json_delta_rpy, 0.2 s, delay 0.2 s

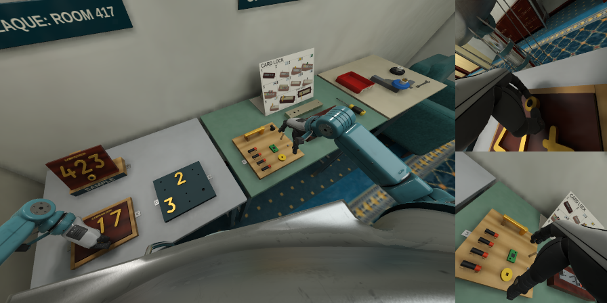R 413 -355 189, 0 0 -100, 100 0 0, 96, tips 15 -12 123, 21 106 124, 4 106 125. L 254 415 23, 0 0 -100, 57 82 0, 13, tips 18 -27 107, 17 -65 108, 6 -45 63. Base. Camera 94 -18 676, 55 -14 -82, -25 -97 0

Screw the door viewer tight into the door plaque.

{"left": {"position": {"x": 0.5, "y": -0.1, "z": -0.1}, "rotation": {"roll": -0.2, "pitch": 0.0, "yaw": 17.7}, "grip": 0.17, "thumb": {"thumb_x": 0.1, "thumb_y": 2.7, "thumb_z": 0.1}, "index": {"index_x": 0.0, "index_y": -1.6, "index_z": 0.1}}}
